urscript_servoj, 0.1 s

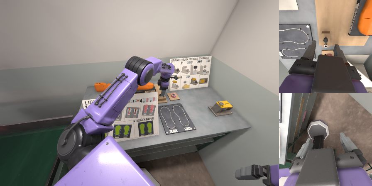R joints 152 67 45 135 -33 -103 90, 354 -235 231, 0 0 -100, 0 -100 0, 94. L joints 118 2 -4 58 23 -71 145, 643 278 107, 0 -1 -100, 77 64 0, 61. Torso joints 779. Base. Head 41 45. Camera 111 54 647, 53 47 -71, 66 -75 0
servoj([2.6504, 1.1638, 0.7832, 2.3482, -0.5790, -1.8026, 1.5702]) # right
rq_move(0) # right
servoj([2.0642, 0.0286, -0.0626, 1.0137, 0.3955, -1.2370, 2.5223]) # left
rq_move(88) # left
set_torso([0.779])
set_base([0.000, 0.000, 0.0000])
set_head([0.7243, 0.7915])

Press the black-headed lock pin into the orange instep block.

servoj([2.0616, 0.0297, -0.0639, 1.0195, 0.3926, -1.2239, 2.5148]) # left
set_base([0.000, 0.000, -0.0003])
